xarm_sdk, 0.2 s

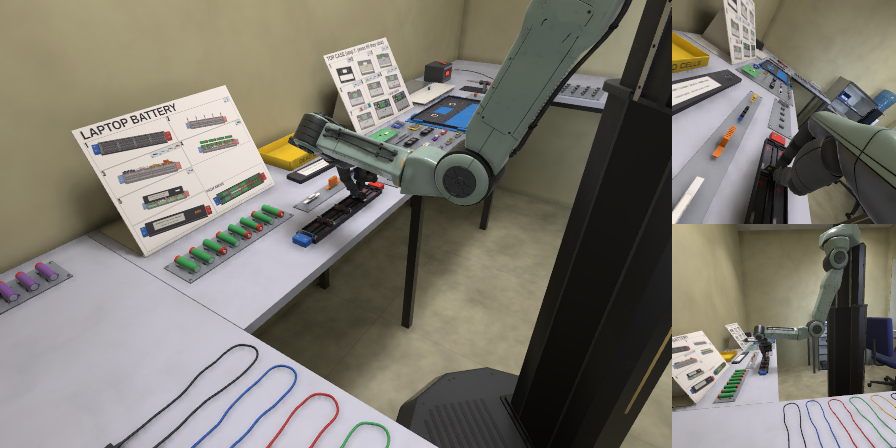R 300 -438 800, -14 -12 -98, -82 -54 18, 0, tips 20 49 148, 23 63 150, 8 54 76, -13 52 67. Base. Camera 509 555 1334, -13 -84 -54, -99 16 -2
arm.set_servo_cartesian([300.1, -437.8, 799.6, 169.6, -1.3, -56.3])
arm.set_gripper_position(0)
arm.move_thumb(19.9, 49.0, 148.3)
arm.move_index(23.2, 63.5, 149.9)
arm.move_middle(8.3, 54.2, 75.9)
arm.move_ring(-13.5, 52.1, 67.1)
base.move(0.0, 0.0, 0.0)

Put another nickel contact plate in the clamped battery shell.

arm.set_servo_cartesian([299.5, -438.3, 797.5, 168.9, -1.4, -57.5])
arm.move_thumb(22.5, 64.8, 142.7)
arm.move_index(25.2, 48.4, 143.2)
arm.move_middle(8.4, 53.4, 76.4)
arm.move_ring(-13.5, 52.2, 67.1)
base.move(0.1, 0.0, 0.0)
